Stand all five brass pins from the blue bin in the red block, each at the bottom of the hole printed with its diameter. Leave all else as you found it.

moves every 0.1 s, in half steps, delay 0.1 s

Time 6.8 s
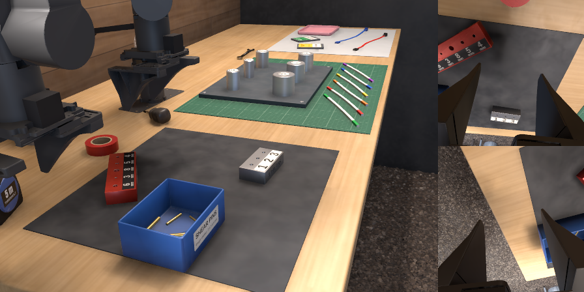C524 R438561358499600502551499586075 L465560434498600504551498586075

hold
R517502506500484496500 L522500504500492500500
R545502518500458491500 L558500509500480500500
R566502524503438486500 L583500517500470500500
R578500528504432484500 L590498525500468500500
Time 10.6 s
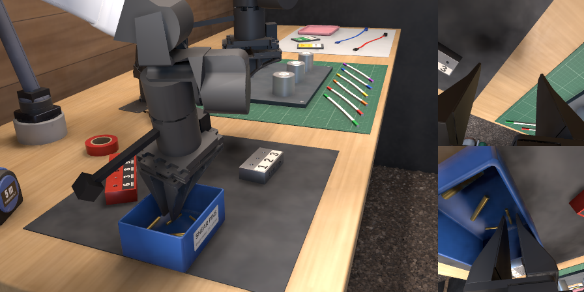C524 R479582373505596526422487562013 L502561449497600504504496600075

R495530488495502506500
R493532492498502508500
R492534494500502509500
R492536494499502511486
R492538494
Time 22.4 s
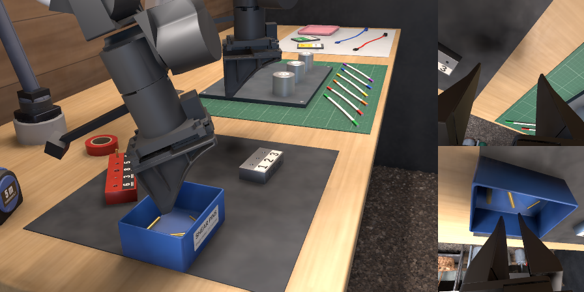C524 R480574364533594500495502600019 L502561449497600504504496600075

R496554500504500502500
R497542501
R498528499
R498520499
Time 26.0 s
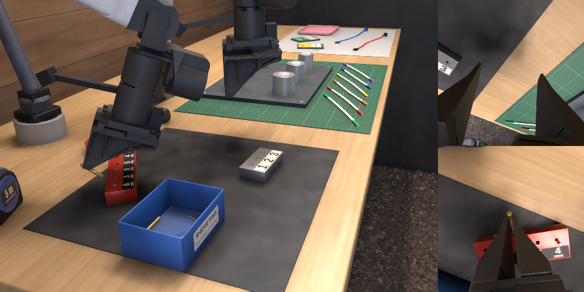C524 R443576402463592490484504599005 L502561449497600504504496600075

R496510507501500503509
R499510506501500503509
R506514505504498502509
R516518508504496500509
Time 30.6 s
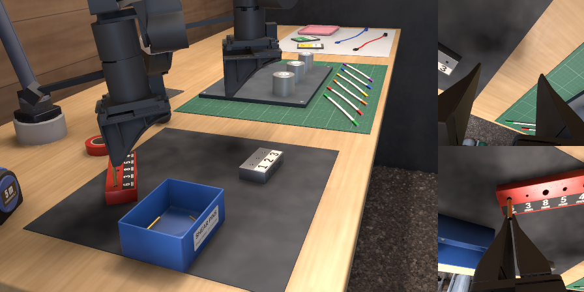C524 R458571392510600498483503599005 L502561449497600504504496600075

hold
hold
hold
R496518500500500504508
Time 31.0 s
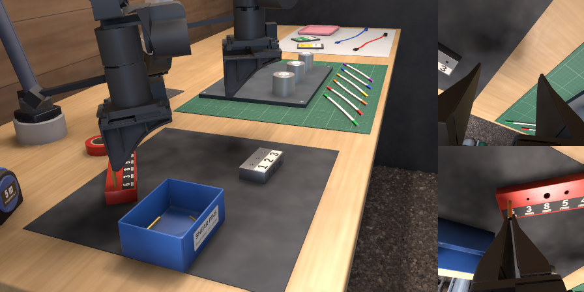C524 R458573392508600498483503599005 L502561449497600504504496600075

R496526500
R496530498
R496526498
hold
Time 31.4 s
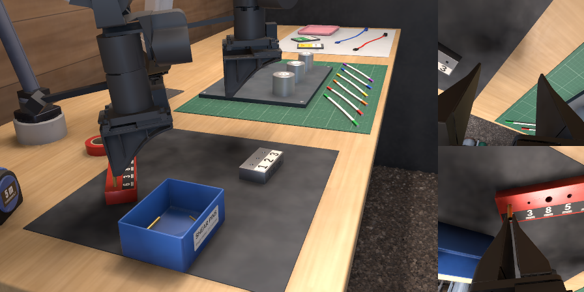C524 R458575391507600498483503599005 L502561449497600504504496600075

hold
R496518500499500502510
R496518500499500502509
R496518498
hold
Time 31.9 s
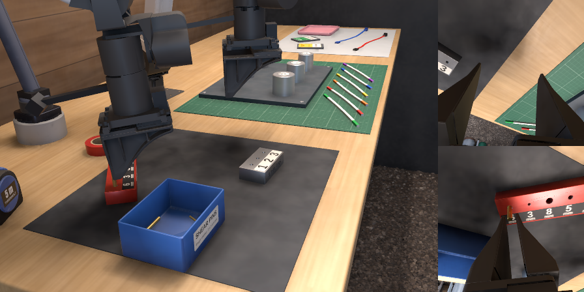C524 R458576392507600498483503598014 L502561449497600504504496600075

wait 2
R504462500503504490500
R513422497507512481500
R533424487512530477500
R558456473514546480486
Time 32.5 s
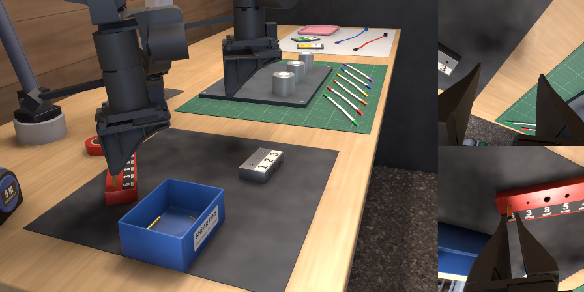C524 R458572392510600499486502599014 L502561449497600504504496600075

R565486468516556486500
R568500467517560488500
R565508468517560488500
R566512466515560487500
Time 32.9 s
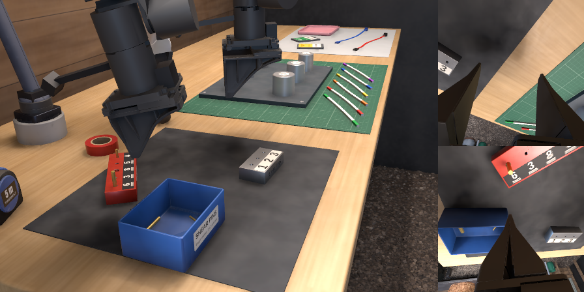C524 R469566386521598503520493598000 L502561449497600504504496600075

R568512462514562485500
R568512458511562483500
R566514457509562482500
R562514461506558483500
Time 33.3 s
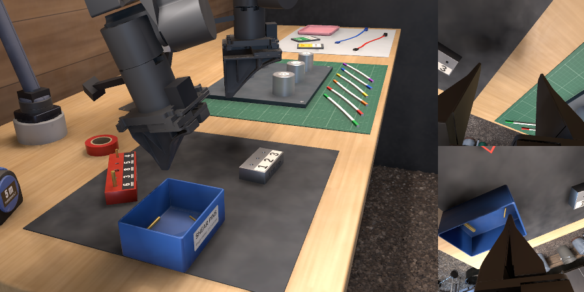C524 R480568379530595501557481580000 L502561449497600504504496600075

R552514468504548487500
R537514476503536490500
R522512482
R511510487499510497500
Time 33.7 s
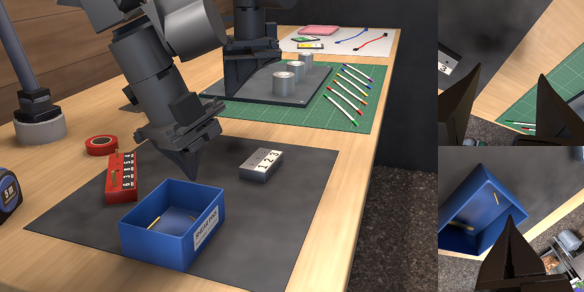C524 R489570375538592494577472557000 L502561449497600504504496600075

hold
hold
R500538491500500504500
R500560491501498507500
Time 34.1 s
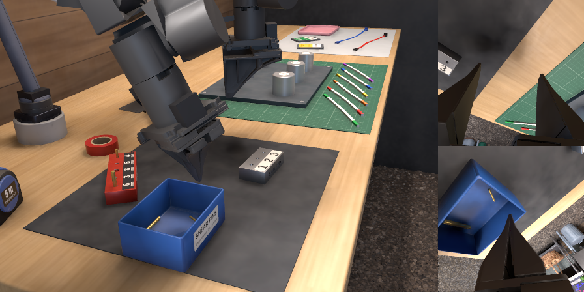C524 R490569374539592493578471555000 L502561449497600504504496600075

R499574493
R497568496
R496554498
R496540498
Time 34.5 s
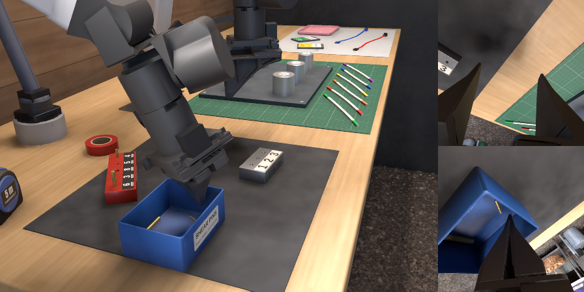C524 R490579373537593494579472555000 L502561449497600504504496600075

R497528496
hold
hold
hold
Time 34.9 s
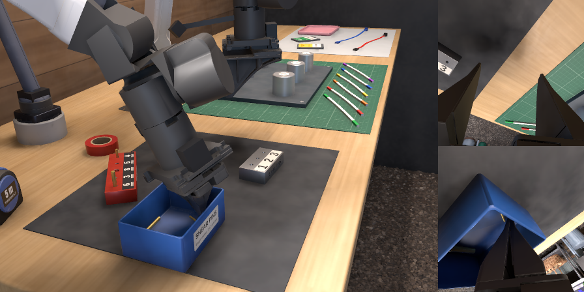C524 R490583373538592493578472555000 L502561449497600504504496600075

R493524496500500504500
R489532495499500506500
R489532495498502508500
R489528495
R485516490500502509500
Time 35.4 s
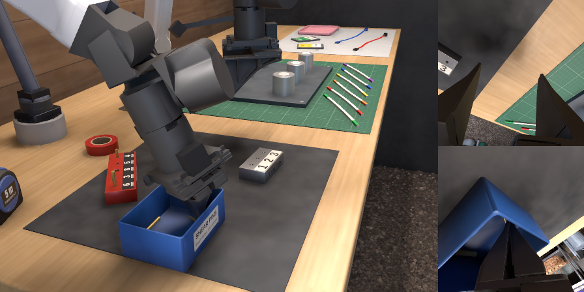C524 R490584373537593493579473555000 L502561449497600504504496600075

R478504487500504509500
R471502481499506511500
R466502479500506513500
R461502476500506513500
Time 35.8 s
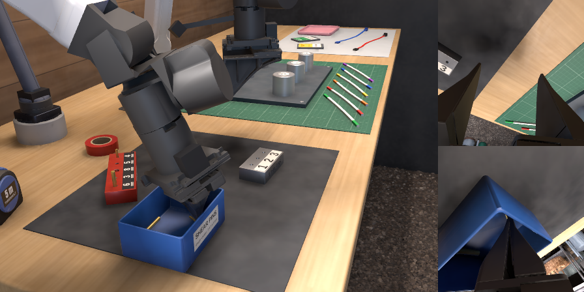C524 R488584372535594494580474554000 L502561449497600504504496600075

R459500475499506515500
R463500479498506513500
R465500485498504513500
R470500488
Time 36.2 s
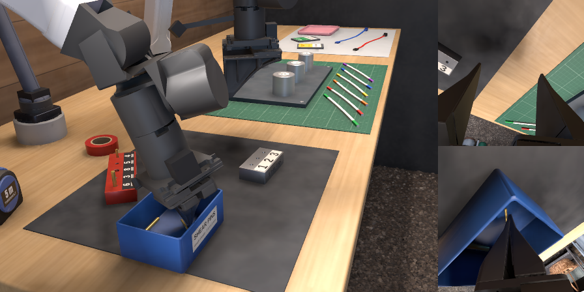C524 R486584370531595494582476552000 L502561449497600504504496600075

hold
hold
R487456494498500504500
R498418499498498499500
R504414497493496505500
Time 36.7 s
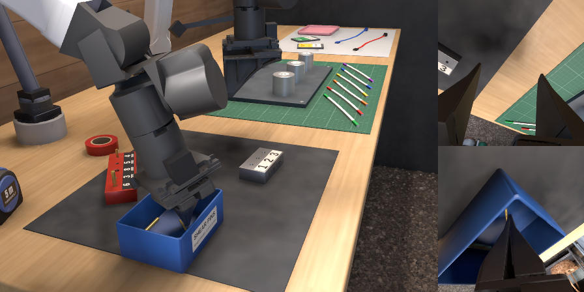C524 R485581370530595495583477552000 L502561449497600504504496600075

R499436497486494515516
R495462502481490524500
R492488507480488530500
R490506506484490528500
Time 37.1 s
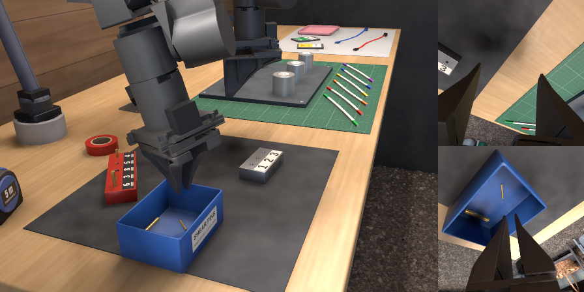C524 R485569370523597488582487555016 L502561449497600504504496600075

R491510504488492523500
R495506502
hold
R498502499496498503500
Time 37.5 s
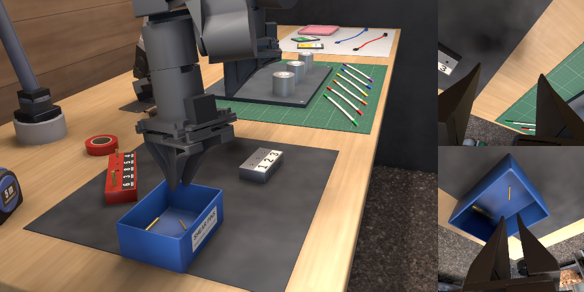C524 R484570371510598481580503559016 L502561449497600504504496600075

R500502500
hold
R499504502499502502500
R501512503497524496500
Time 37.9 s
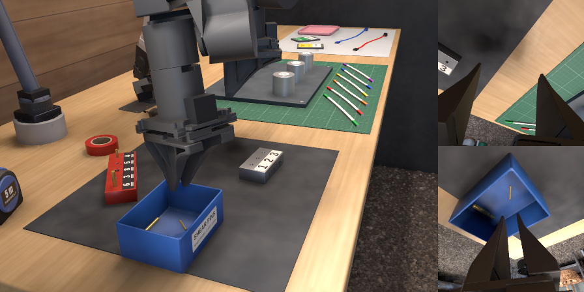C524 R484569370510598481580503559016 L502561449497600504504496600075

R503526504496544494500
R499552502497538496500
R499566502497520501500
R502560501497508501500
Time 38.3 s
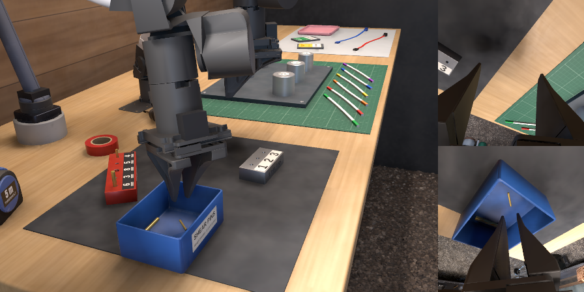C524 R484575371508597478591502541016 L502561449497600504504496600075

R500548500
R497534501
hold
R497518501
